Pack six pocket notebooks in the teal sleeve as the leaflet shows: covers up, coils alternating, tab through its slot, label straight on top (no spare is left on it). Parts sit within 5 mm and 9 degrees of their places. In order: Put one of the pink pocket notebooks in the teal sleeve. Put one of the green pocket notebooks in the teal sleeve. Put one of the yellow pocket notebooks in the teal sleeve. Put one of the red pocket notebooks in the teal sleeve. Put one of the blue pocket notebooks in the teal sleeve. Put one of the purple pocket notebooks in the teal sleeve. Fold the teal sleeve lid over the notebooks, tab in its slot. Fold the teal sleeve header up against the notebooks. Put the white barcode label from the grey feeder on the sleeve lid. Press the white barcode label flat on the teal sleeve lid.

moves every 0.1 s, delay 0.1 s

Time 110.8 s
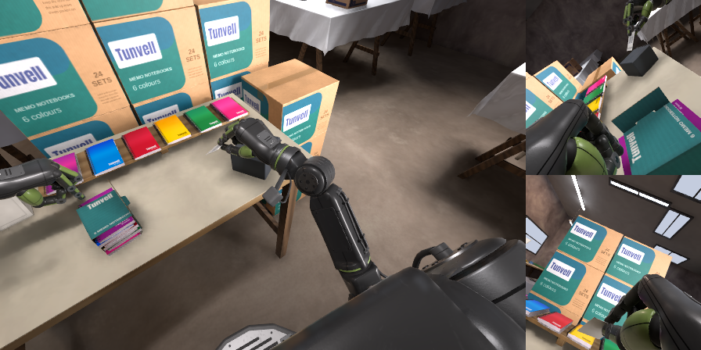C548 R478593348430558542460420544000t515542624i517553626m506544567r490541559l479541554e561631272 L399607325525594524433535435000t521456580i517453624m506456574r490460566l478461560e377575227

R440498472496507494500t502507498m500500499r500501499e451499500
R440498473495506494500e451495503
R440498473495506494500e453491507
R440499472495506494500e454486512
R452498476496505495500e463486514
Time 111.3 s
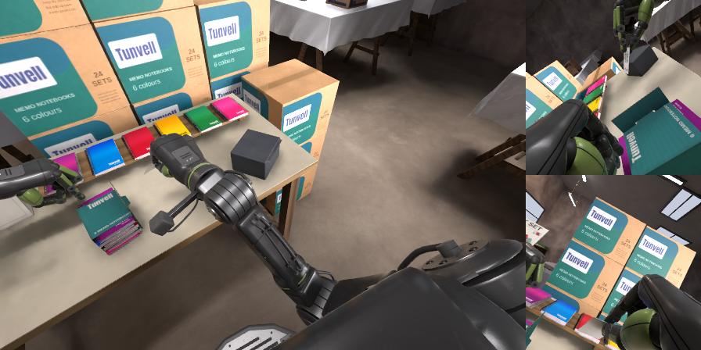C548 R444593332442569544457429555000t516542625i517553626m506544566r490542559l479541554e534630273 L399607325525594524433535435000t521456580i517453624m506456574r490460566l478461560e378575227

R476497487498503497500e480491509
hold
hold
hold
hold
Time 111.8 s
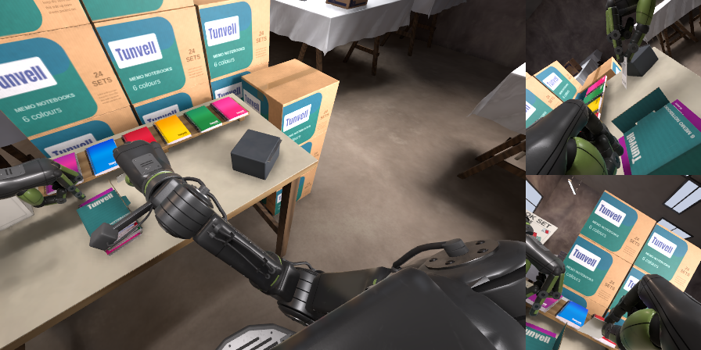C548 R434592328447572544456432559000t516542625i517553626m506544566r490542559l479541554e525626277 L400607325525594524433535435000t521456580i517453624m506456574r490460566l478461560e378575227

hold
hold
hold
R503499500 L503498500
hold
hold
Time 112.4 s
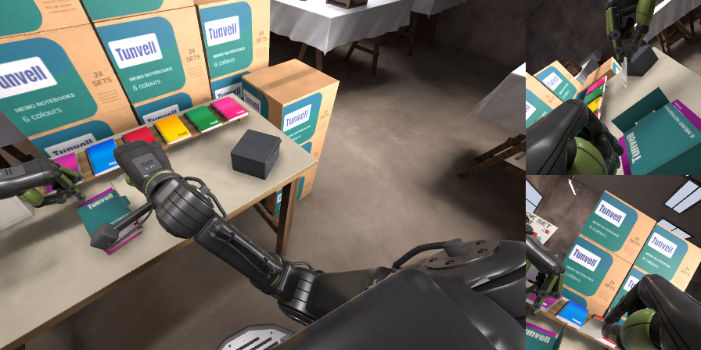C548 R435592328447572544456432559000t516542625i517553626m506544566r490542559l479541554e525626277 L400607325525594524433535435000t521456580i517453624m506456574r490460566l478461560e378575227

hold
Re504499509
R501499499e511495527
R501498499e516490540
R501499499e517485544
